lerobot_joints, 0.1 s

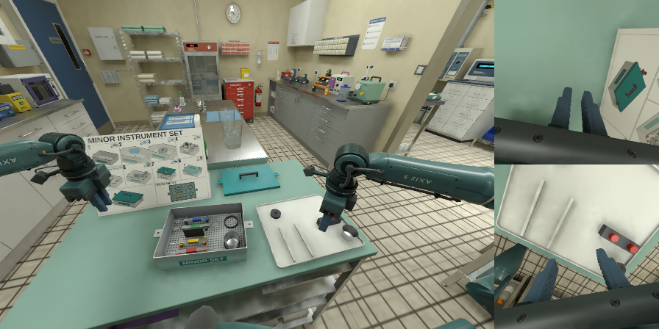R joints 83 74 -88 122 -94 87 4, 371 -315 110, 1 0 -100, 69 -73 1, 56. L joints 103 44 -115 70 -76 78 107, 562 337 124, 1 0 -100, 99 -11 1, 16. Torso joints 430. Base. Camera 116 -19 517, 81 -18 -56, -22 -98 0
{"right_j1.pos": 83.5, "right_j2.pos": 74.3, "right_j3.pos": -88.1, "right_j4.pos": 121.7, "right_j5.pos": -94.3, "right_j6.pos": 87.0, "right_j7.pos": 4.0, "right_grip.pos": 51, "left_j1.pos": 102.8, "left_j2.pos": 44.3, "left_j3.pos": -115.3, "left_j4.pos": 70.5, "left_j5.pos": -75.9, "left_j6.pos": 77.6, "left_j7.pos": 106.6, "left_grip.pos": 14, "t1.pos": 430.3, "forward.pos": 0.0, "left.pos": 0.0, "turn_left.pos": 0.0}

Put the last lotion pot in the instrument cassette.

{"right_j1.pos": 81.6, "right_j2.pos": 81.6, "right_j3.pos": -87.8, "right_j4.pos": 118.8, "right_j5.pos": -94.6, "right_j6.pos": 85.2, "right_j7.pos": -6.0, "right_grip.pos": 51, "left_j1.pos": 102.8, "left_j2.pos": 44.2, "left_j3.pos": -115.4, "left_j4.pos": 70.4, "left_j5.pos": -75.9, "left_j6.pos": 77.6, "left_j7.pos": 106.6, "left_grip.pos": 14, "t1.pos": 430.3, "forward.pos": 0.0, "left.pos": 0.0, "turn_left.pos": 0.0}
